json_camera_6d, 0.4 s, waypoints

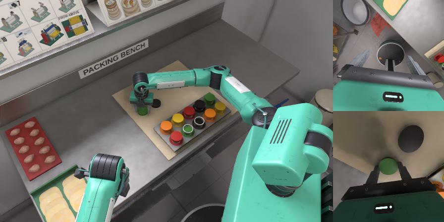R -124 -5 1328, -3 61 79, 100 9 -3, 54. L -157 274 819, -3 61 79, 35 -74 58, 110. Base. Camera 1083, 3 -60 -80
{"right": {"position": [-0.124, -0.005, 1.328], "rotation": [0.091, -0.787, 0.610, 0.995, 0.091, -0.030], "gripper": 0.054}, "left": {"position": [-0.157, 0.274, 0.819], "rotation": [-0.937, -0.292, 0.191, 0.348, -0.740, 0.576], "gripper": 0.110}, "base": [0.000, 0.000, 0.000]}

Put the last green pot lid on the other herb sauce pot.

{"right": {"position": [-0.098, -0.017, 1.290], "rotation": [0.091, -0.790, 0.606, 0.995, 0.093, -0.028], "gripper": 0.046}, "left": {"position": [-0.157, 0.274, 0.819], "rotation": [-0.937, -0.293, 0.190, 0.348, -0.740, 0.575], "gripper": 0.110}, "base": [0.000, 0.000, 0.000]}
